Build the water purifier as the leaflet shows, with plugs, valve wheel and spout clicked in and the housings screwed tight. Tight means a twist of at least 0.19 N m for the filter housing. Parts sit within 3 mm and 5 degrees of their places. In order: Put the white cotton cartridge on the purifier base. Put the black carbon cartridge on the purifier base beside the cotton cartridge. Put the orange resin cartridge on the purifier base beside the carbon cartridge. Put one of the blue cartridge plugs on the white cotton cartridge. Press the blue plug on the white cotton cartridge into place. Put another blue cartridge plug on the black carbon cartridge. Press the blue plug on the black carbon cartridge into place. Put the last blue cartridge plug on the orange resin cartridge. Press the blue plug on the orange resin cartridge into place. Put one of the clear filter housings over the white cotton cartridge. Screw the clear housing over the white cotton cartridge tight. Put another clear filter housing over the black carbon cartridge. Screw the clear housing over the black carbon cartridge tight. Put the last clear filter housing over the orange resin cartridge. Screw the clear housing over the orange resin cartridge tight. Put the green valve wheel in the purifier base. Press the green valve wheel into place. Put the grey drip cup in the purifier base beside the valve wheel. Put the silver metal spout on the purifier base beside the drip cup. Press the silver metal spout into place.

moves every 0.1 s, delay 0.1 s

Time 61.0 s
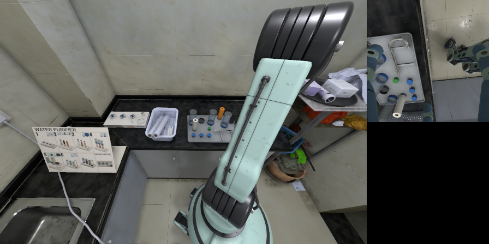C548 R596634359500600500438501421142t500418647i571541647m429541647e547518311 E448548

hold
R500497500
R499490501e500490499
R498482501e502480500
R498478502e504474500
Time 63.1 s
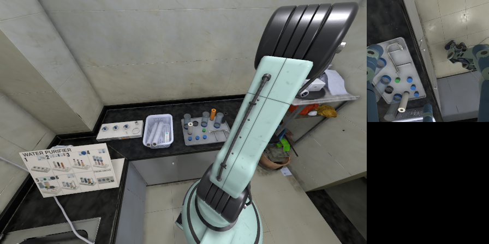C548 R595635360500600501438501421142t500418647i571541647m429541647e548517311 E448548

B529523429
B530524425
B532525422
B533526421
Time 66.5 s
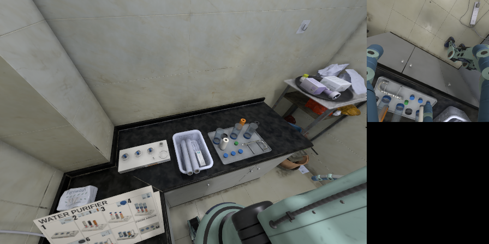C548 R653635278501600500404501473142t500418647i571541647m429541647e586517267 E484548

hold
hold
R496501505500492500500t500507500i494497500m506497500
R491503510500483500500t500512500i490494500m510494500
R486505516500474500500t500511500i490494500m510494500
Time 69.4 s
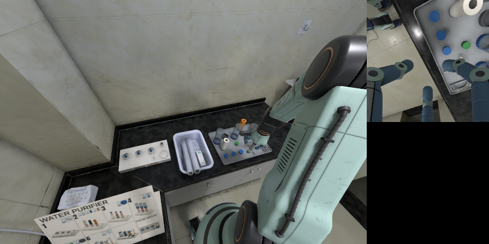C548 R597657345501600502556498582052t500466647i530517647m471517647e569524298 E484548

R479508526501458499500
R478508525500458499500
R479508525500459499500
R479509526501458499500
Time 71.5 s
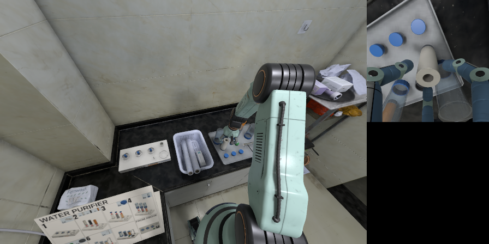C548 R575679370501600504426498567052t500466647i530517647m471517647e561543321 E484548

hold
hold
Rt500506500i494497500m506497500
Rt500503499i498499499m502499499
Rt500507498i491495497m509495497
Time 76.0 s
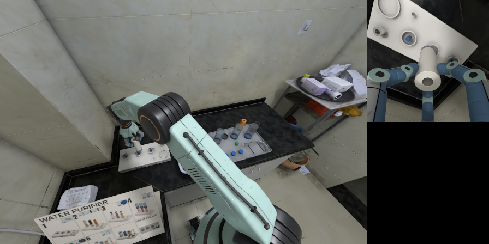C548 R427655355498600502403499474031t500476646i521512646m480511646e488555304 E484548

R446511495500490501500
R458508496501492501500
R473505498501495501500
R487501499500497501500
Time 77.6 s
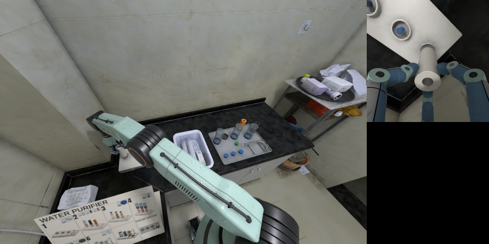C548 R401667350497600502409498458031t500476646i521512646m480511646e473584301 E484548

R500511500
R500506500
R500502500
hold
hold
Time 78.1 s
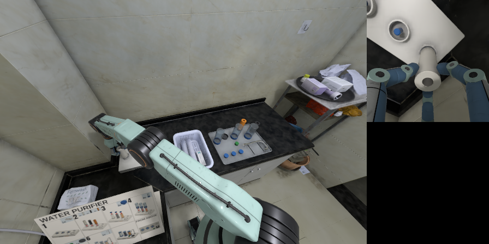C548 R401671350497600502409498458031t500476646i521512646m480511646e472586302 E484548

R500501500t500507497i491494496m509495496
R500500500t500500501i499500500m501500500
Rt500498500i502501500m498501500
Rt500496500i503502500m497502500
Rt500492500i507504500m492505500
Rt500491500i508504500m492505500
Rt500494500i506503500
Rt500498500
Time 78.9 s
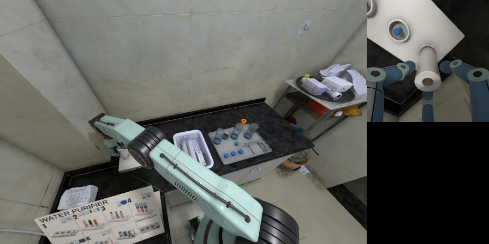C548 R401671350497600502409498458044t500469646i526515646m474515646e472586302 E484548

R500498501
R500489501
R503479501
R514472503500503500500
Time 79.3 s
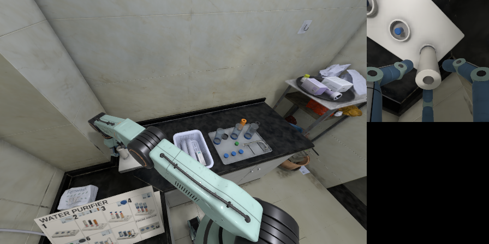C548 R401669350497600502409498458053t500466646i530517646m470517646e473585302 E484548

R528472507500506500500t500499500
R544482511500509499500
R556494513501511499500
R561499515501511499500
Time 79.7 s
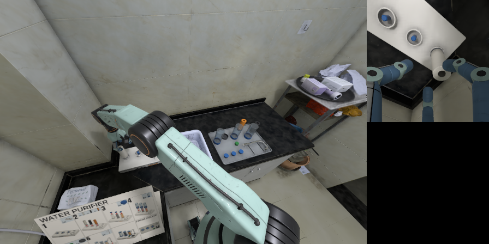C548 R409659352497600503407498463053t500465646i530517646m470517646e480567303 E484548

R562500516500512499500
R561501515500512499500
R560501515501512499500
R561500515501512499500
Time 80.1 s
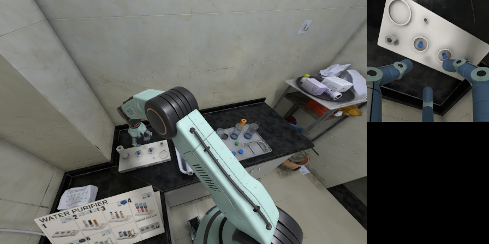C548 R439659359498600504401499483054t500465646i530517646m470517646e494551306 E484548

R561500515501512499500
R561500515501512499500
R560501515501512499500
R560501515501512499500
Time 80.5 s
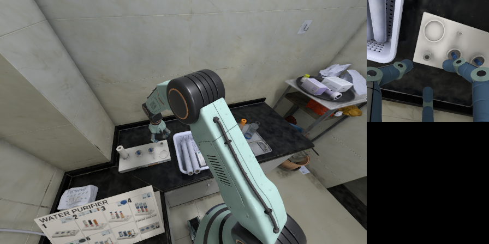C548 R466659366500600506400499501054t500465646i530517646m470517646e508542308 E484548

R560500516501512499500
R561500516501512499500
R560501515501511499500
R560500515501512499500
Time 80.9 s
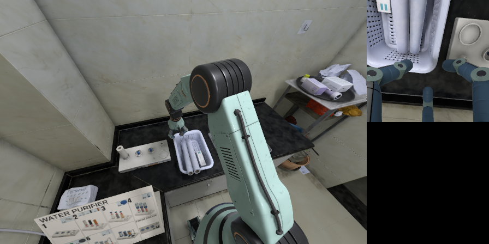C548 R493659372501600507402500519054t500465646i530517646m470517646e520537311 E484548

R560500515501512499500
R560500515502512499500
R561501516502512500500
R560501516501512500500
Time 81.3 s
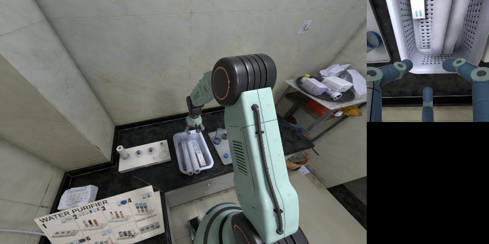C548 R520659379503600509407499537054t500465646i530517646m470517646e532536314 E484548

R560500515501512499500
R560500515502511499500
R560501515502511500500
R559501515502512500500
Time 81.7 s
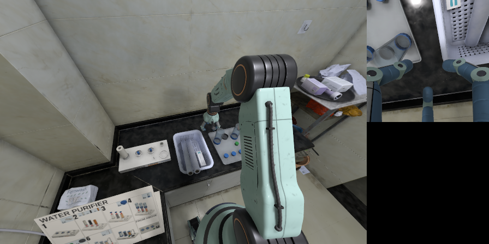C548 R547659386504599510415498553054t500465646i530517646m470517646e545537317 E484548

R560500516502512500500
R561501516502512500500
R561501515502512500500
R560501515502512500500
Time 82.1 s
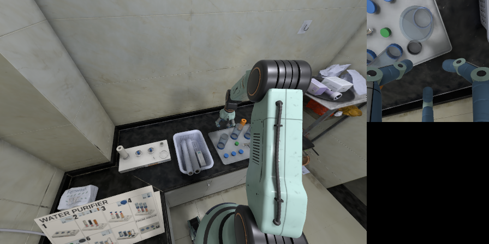C548 R574660392505599512426496567054t500465646i530517646m470517646e558541320 E484548

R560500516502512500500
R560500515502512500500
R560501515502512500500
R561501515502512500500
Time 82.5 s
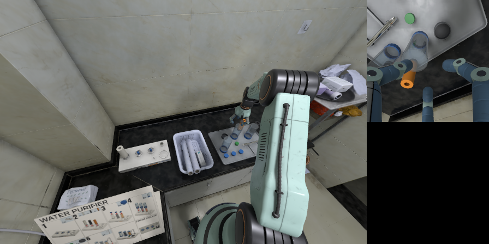C548 R600660399506599513439493579054t500465646i530517646m470517646e571549324 E484548

R561501516503512500500
R561501516503512500500
R560502515502511500500
R554510514502510500500
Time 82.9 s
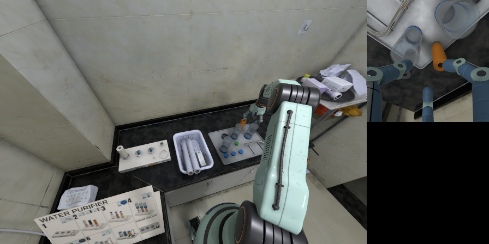C548 R627660406508599515455490589054t500465646i530517646m470517646e584563327 E484548

R544519512502509500500
R527523508502505499500
R511521504502502499500
R502512502
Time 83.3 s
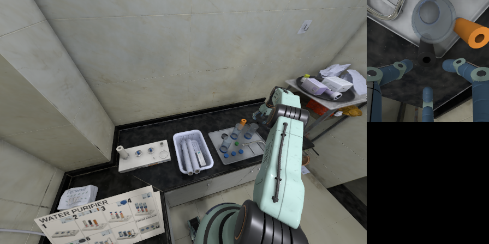C548 R646667410509598515466489593054t500465646i530517646m470517646e595585329 E484548

hold
R500500500
hold
R500501500
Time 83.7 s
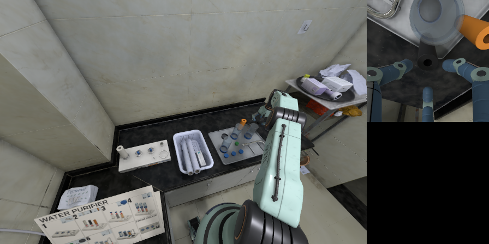C548 R647670410510598516467488594054t500465646i530517646m470517646e596587329 E484548

R497506498
R495511496
R496514496
R499516498
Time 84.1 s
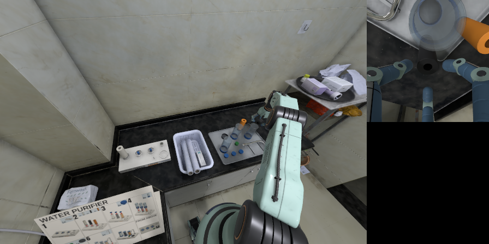C548 R646672410510598516467488593054t500465646i530517646m470517646e595586329 E484548

R500516500
R500514500
R500508500
hold
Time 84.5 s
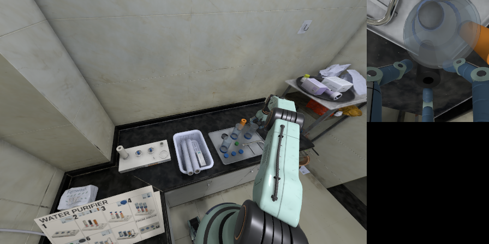C548 R645679409510598516467488593054t500465646i530517646m470517646e595589330 E484548

hold
Rt500505500i496498500m504498500
Rt500511500i491495500m510495500
Rt500511500i491495500m509495500
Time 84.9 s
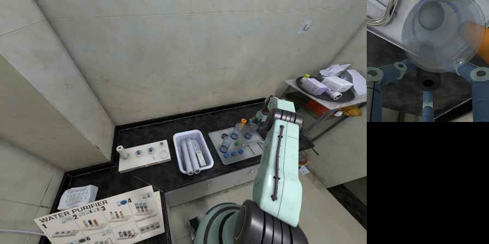C548 R645680409510598516467488593050t500467646i529516646m471517646e595589330 E484548

Rt500501500i499500500m501499500
Rt500506498i493496497m507496497
Rt500511496i486492494m514492494
Rt500516494i481489491m519489491
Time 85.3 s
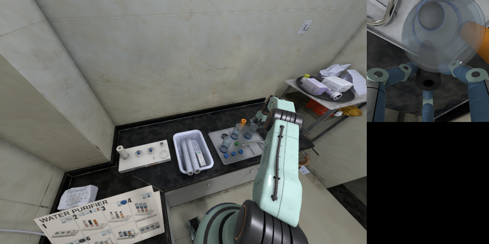C548 R645680409510598516467488593035t500475646i522513645m478513646e595589330 E484548

hold
Rm517490492
Ri483490492
hold
R500498500
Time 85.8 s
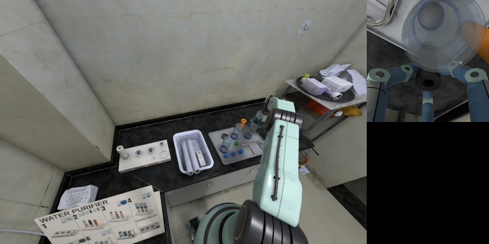C548 R645680409510598516467488593033t500476646i522512645m479512645e595589330 E484548

R500490500
R500478500
R500461500
R500449500
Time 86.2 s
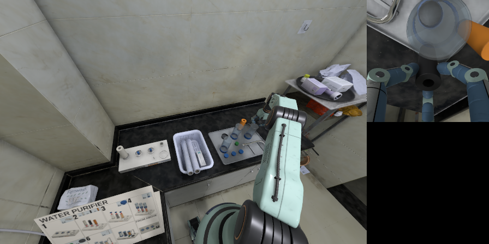C548 R645673409510598516467488593033t500476646i522512645m479512645e595586329 E484548

R500441500
R499440499
R494439499499499500500
R485444497499497500500
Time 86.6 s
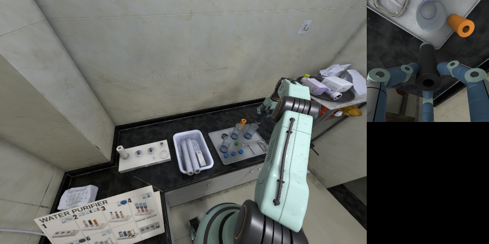C548 R645648409510598517467488593033t500476646i522512645m479512645e593573326 E484548

R468459493499494500500
R452477488499491500500
R442492485498490500500
R440501484498489501500
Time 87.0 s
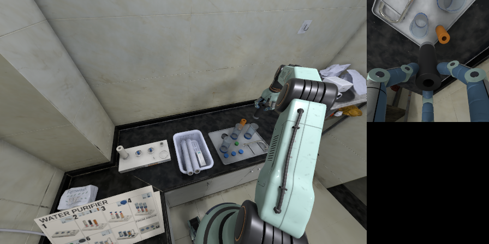C548 R629633405509598516457489590033t500476646i522512645m479512645e584554322 E484548

R440505485498489501500
R441505485498489501500
R440505485498489501500
R440504485499489500500
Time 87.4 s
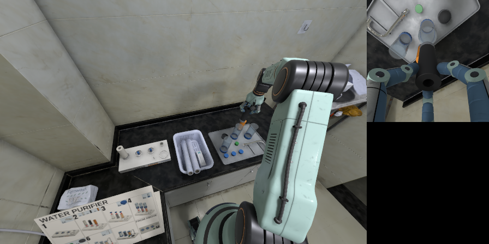C548 R602635399506599515443491581033t500476646i522512645m479512645e571540316 E484548

R440504485499489500500i482491492m516491493
R440504485499489501500
R441505485498489501500
R441505485498489501500
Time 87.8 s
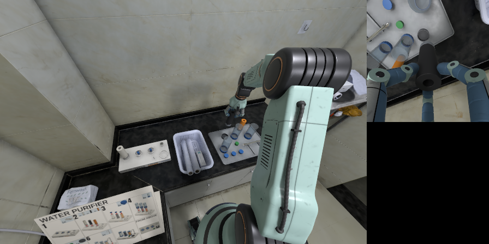C548 R576637392503599515430492571033t500476646i521512645m479512645e559531311 E484548

R440505485499489501500
R441504485499489501500
R440504485499489501500
R441504485500489501500
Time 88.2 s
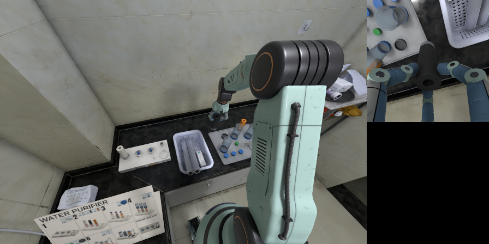C548 R553639387501599514420492560033t500476646i521512645m479512645e548528307 E484548

R441505485500489501500
R440505485499489501500
R440505486499489501500
R441505485500489501500
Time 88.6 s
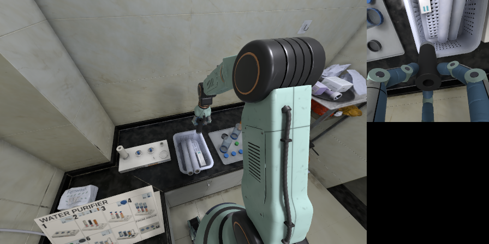C548 R523642379498599513410492544033t500476646i521512645m479512645e538526304 E484548

R441504485500489501500
R440504485500489501500
R441505485500489501500
R441505485500489501500
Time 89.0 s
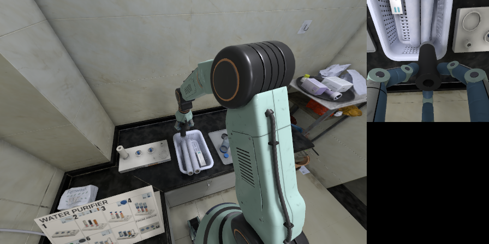C548 R497644373496599513404492528033t500476646i521512645m479512645e528527303 E484548

R440504486500489501500
R441505486500489501500
R441505485500489501500
R442505485500489501500
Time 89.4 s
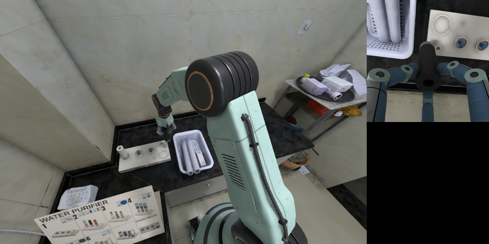C548 R470646367493599512401492512033t500476646i521512645m479512645e516532302 E484548

R441505485500489502500
R440505485500489502500
R440505485501489501500
R442506486501489501500
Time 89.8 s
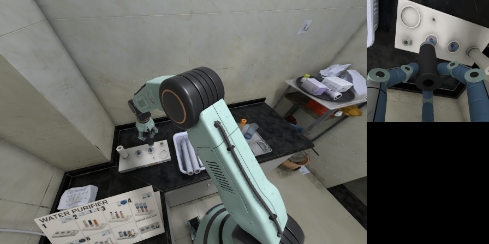C548 R447648361490599511400491497033t500476646i521512645m479512645e503539302 E484548

R449514487501491501500
R458522489501492501500
R475524494i483490492m517492492
R491522498500498501500
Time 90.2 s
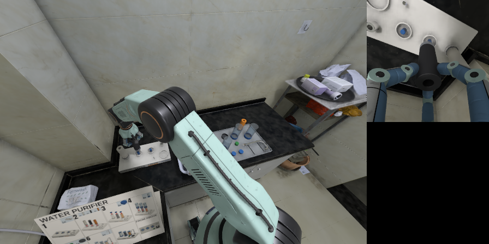C548 R423655355489599510402491482033t500476646i521512645m479512645e491550301 E484548

R499513500
R501503501500500501500
hold
hold
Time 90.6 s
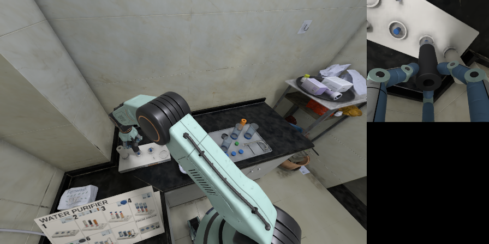C548 R422660355488599510402490481033t500476646i522512645m479513645e488554302 E484548

R501506500
R501512500
R501514500
R501513500
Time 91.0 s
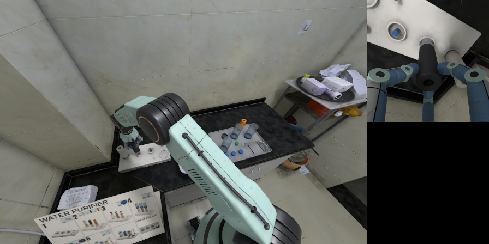C548 R422663355488599510402490481033t500476646i522512645m479513645e488555303 E484548

R500512500
R500512500
R500512499
R500510500
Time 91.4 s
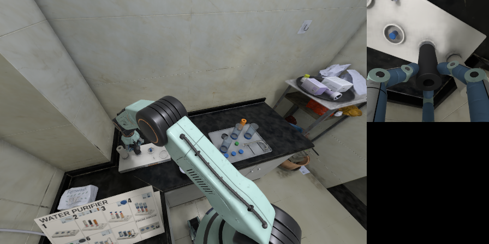C548 R422669355488599510402490481033t500476646i522512645m480513645e486558304 E484548

R500506500
Rm516490492
hold
hold
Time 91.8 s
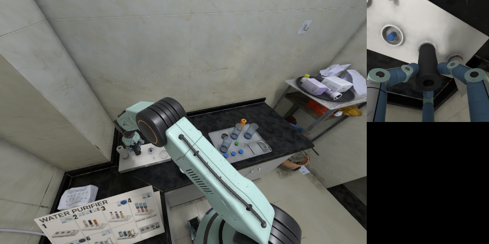C548 R422671355487599510402489481033t500476646i522512645m479513645e486559305 E484548

Rt500507498i491495497m508495497
Rt500501500i500499500m501500500
Rt500498500i502501500m498501500
R500501500t500496500i504502500m497502500
Rt500492500i507504500m494504500
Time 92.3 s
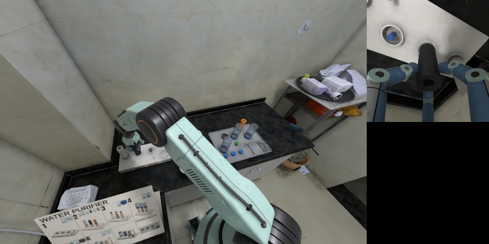C548 R422671355487599510402489481037t500474646i523513646m477514646e486559305 E484548

Rt500491500i507504500m493504500
Rt500494501i504503501m495503501
R501498500
R501489500
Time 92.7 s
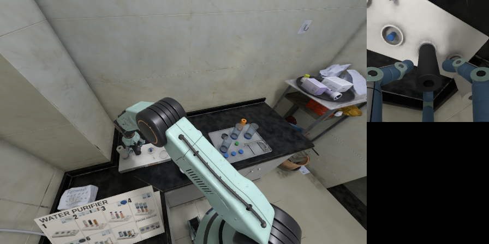C548 R422671355487599510402490481052t500466647i530517646m471517646e486560305 E484548

R501477500
R508465502500501500500
R519460506500502500500
R536471512499503499500
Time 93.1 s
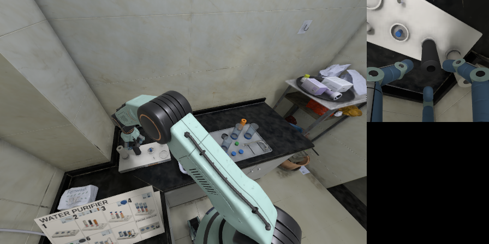C548 R424662355488599510402490482053t500465647i530517647m471518647e489553303 E484548

R551488516499504499500
R558498519499505499500
R560501519499505499500
R560502518499505499500
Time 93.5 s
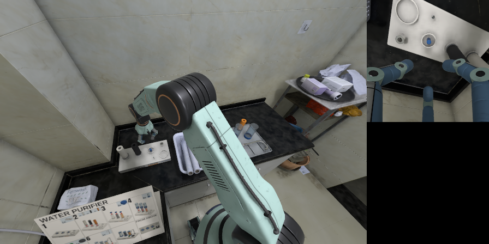C548 R444654362489599510401490488053t500465647i530517647m471518647e501543304 E484548

R559502518499505499500
R558502519499505498500
R559502519499505498500
R559502519499505498500
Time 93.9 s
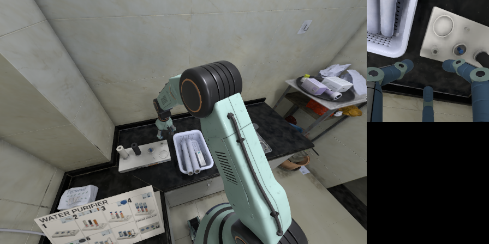C548 R473655370491599509400491496053t500465647i530517647m471518647e513538308 E484548

R560502519499505499500
R559502519499505499500
R559502518500505498500
R559502518500505498500
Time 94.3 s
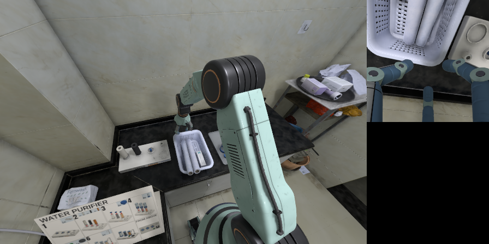C548 R500656379493599508400492504053t500465647i530517647m471518647e525536312 E484548

R560502519499506498500
R559502519499506499500
R559502519500505499500
R559502519500505498500
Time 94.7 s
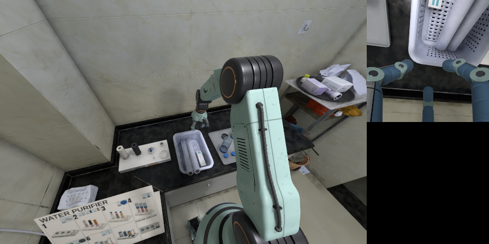C548 R526657387495600508401494512053t500465647i530517647m471518647e537537316 E484548

R559502519500505498500
R559502519500505498500
R558502519500505499500
R559502518499505499500
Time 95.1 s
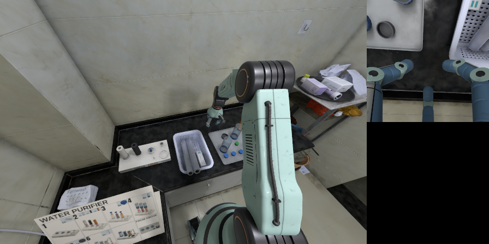C548 R553658395497600508402496520053t500465647i530517647m471518647e548541321 E484548

R559502519500505498500
R560502519500505498500
R559502518500505499500
R559503519500505499500
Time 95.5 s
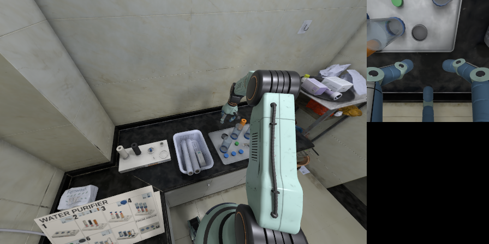C548 R579658403499600507404497527053t500465647i530517647m471518647e561549326 E484548

R559503520500505498500
R559502519500505498500
R559504518501505498500
R553512517501505499500
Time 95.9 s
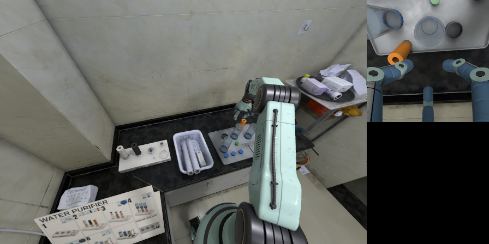C548 R602659410501600506406499534053t500465647i530517647m471518647e574563331 E484548

R544520515500504499500
R526524509
R510522504501501499500
R502511501
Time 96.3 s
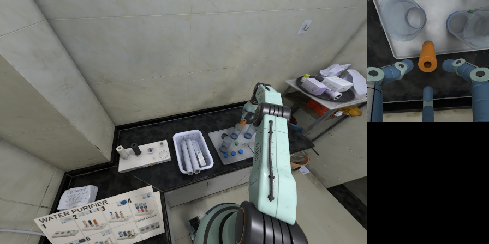C548 R621668415502600505408499539053t500465647i530517647m471518647e584586334 E484548

hold
R500500501
hold
R500501500
